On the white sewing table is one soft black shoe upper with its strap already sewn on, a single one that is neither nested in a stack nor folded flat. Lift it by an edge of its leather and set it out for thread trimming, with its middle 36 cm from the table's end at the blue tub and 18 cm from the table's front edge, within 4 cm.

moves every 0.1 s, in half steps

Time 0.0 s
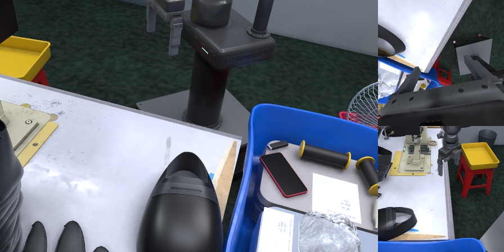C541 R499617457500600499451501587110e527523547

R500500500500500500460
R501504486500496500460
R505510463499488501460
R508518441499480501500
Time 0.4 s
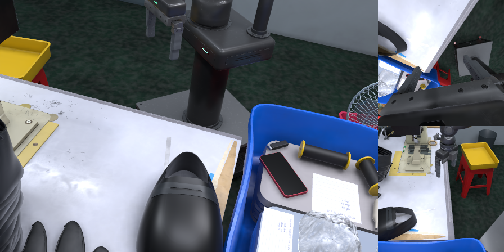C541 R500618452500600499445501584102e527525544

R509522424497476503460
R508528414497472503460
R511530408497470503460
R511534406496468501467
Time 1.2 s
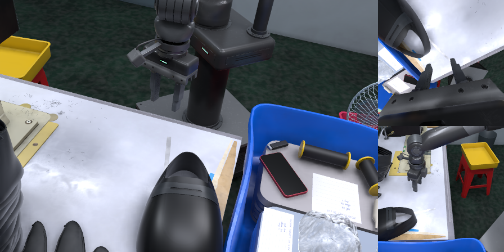C541 R504633413497600494414501551047e522548515

R511550414496470501500
R509556421496472504500
R507556434496472504500
R505552452496476501500
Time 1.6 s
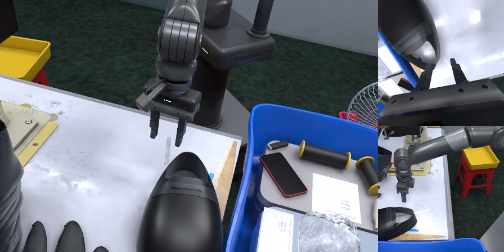C541 R506645397497600491405500532047e521567501

R504542469497484500500
R504526483499490501500
R502510493
hold
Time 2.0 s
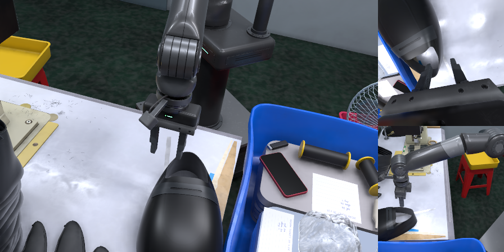C541 R507650394497599490403500526047e521574498

hold
R500504500
R499528493
R499554487
R498564489
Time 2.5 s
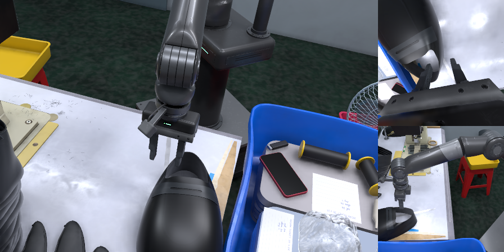C541 R506656393497599490403500526047e520578496

R498558491
R497548494
R500534497
R499516499
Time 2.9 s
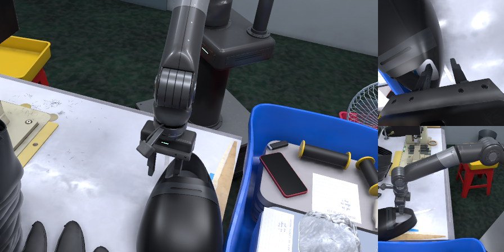C541 R506666391497599490403500526047e520584494

hold
hold
R500498500500500500460
R500500500500500500460
R500500500500500500460
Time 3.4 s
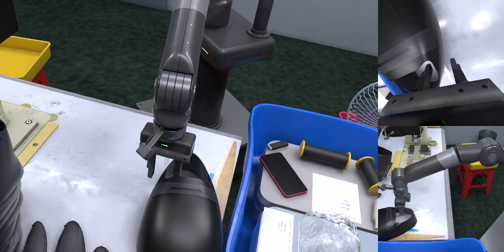C541 R506667391497599490403500526047e520585494

hold
hold
R501500501500500500463
hold
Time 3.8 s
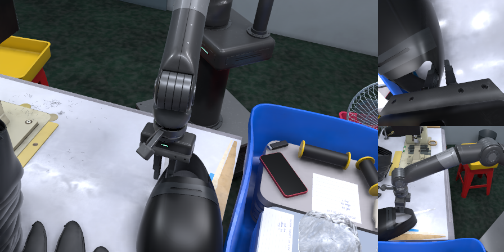C541 R506667391497599490403500526019e520585494

R500498500
hold
hold
hold
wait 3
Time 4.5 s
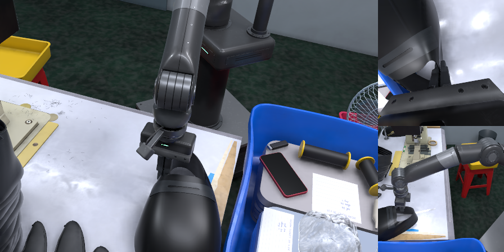C541 R506667391497599490403500526002e520585494

R500472500
R500440500
R500412500
R499398501
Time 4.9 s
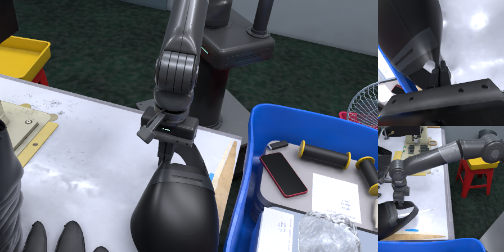C541 R506653391497599490403500526002e521580495

R497388503
R494388505
R490392509
R482396516
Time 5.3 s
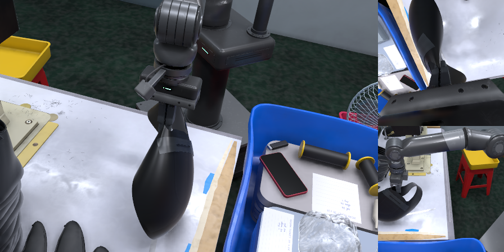C541 R504629393497599490403500526002e521574498

R475416523
R472438526
R482468516
hold
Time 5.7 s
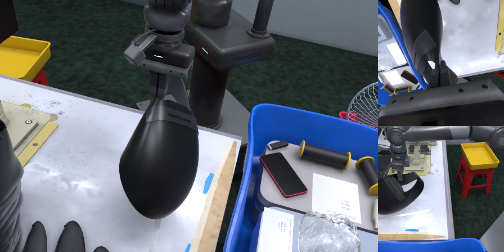C541 R500618397497599490403500526002e519568501

hold
hold
hold
hold
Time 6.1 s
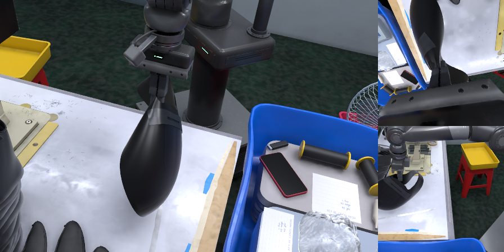C541 R500618397497599490403500526002e519568501

R482498519499500501500
R463498539500500503500
R446500557501500504500
R439512564503500506500
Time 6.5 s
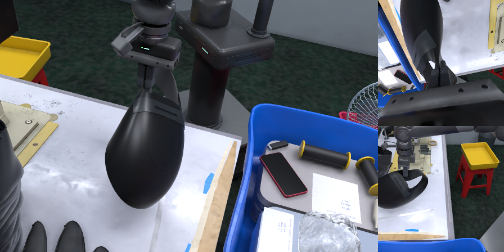C541 R493619404495599491403498526002e516559508

R430520569501500507500
R427530569502500509500
R426540567502500509500
R428548563501502507500
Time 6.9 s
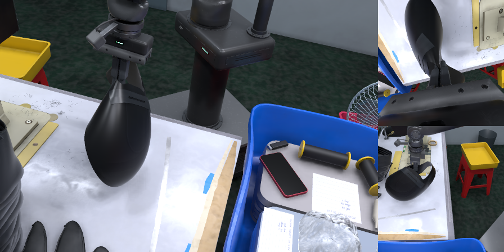C541 R475627421489599492404491526002e511548518

R431556558501500507500
R435560554502500509500
R440564550504500507500
R444564543503500506500
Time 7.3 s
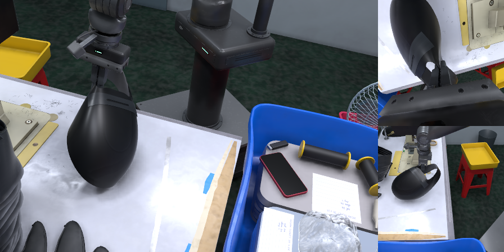C541 R462640432484598494404486525002e507546522

R450568537501500507500
R457568533501500507500
R465564527501500507500
R469562523501500507500
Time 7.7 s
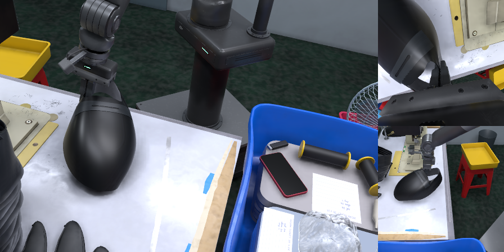C541 R453655438479598494405481525002e503549521

R475558520
R479554516
R487540509501500501500
R493528504
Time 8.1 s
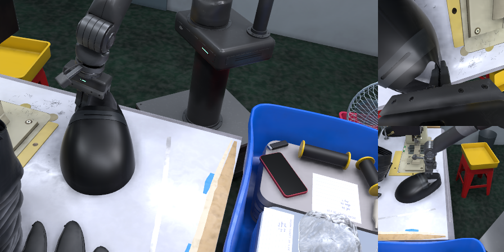C541 R449666441478597495405480525002e500553519

R499512501
R499504501
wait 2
R500498500500500500540
R500498500500500500540
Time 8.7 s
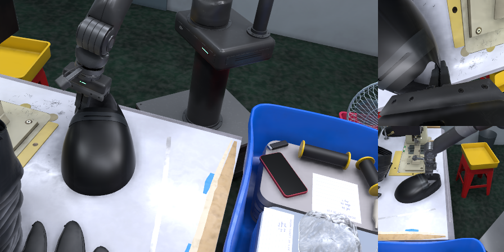C541 R449667441478597495405480525002e500554518

R500498500500500500540
R500500500500500500540
R500500500500500500538
hold
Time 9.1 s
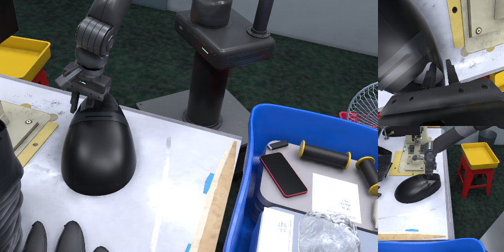C541 R449667441478597495405480525031e500554518

hold
hold
hold
hold
R501494501
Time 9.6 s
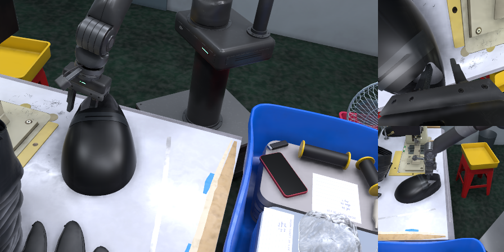C541 R449667441478597495405480525046e500554518

R507474502
R513448502
R518426505
R522414510
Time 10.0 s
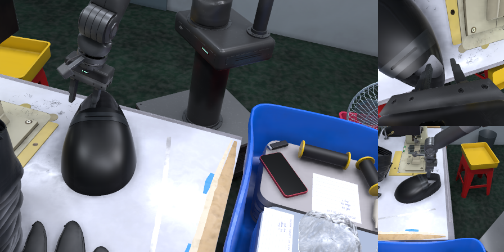C541 R450659442478597495405480525046e503549522

R526410517
R526414525
R523432528
R519452526
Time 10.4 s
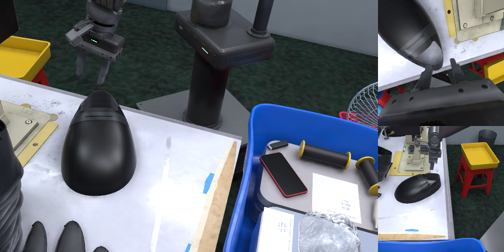C541 R457639447478597495405479525046e508538531

R511476515
R503492506
hold
hold
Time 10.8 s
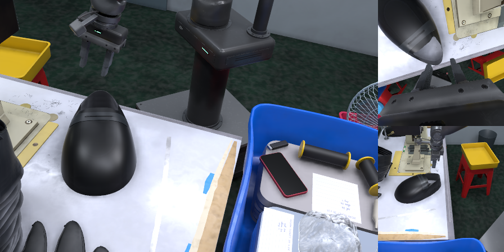C541 R458636449478597495405480525046e510536533

hold
hold
hold
hold
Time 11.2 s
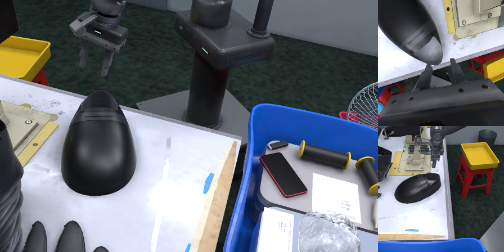C541 R458636449478597495405480525046e510536533

hold
hold
hold
hold
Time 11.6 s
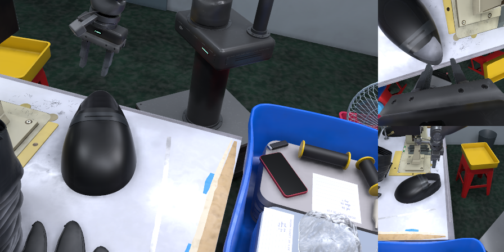C541 R458636449478597495405480525046e510536533

done
